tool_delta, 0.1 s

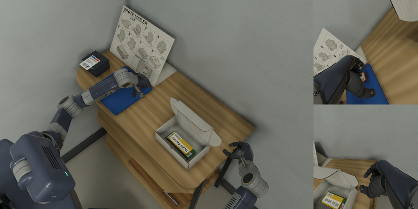R 298 992 510, -50 67 55, 74 0 67, 13, tips 15 27 124, 16 67 125, 7 43 74, -10 41 66, -21 39 59. L -84 1073 885, -14 98 15, -74 0 -67, 48, tips 15 -4 124, 15 -89 125, 6 -43 74, -10 -40 66, -21 -39 59. Base. Camera 2019, 0 80 60, 100 0 0

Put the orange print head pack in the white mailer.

R500500500500500500499t500500500i500500500m500500500r500500500l500500500 L457485513500500499501t500500500i500500500m500500500r500500500l500500500 B500500500
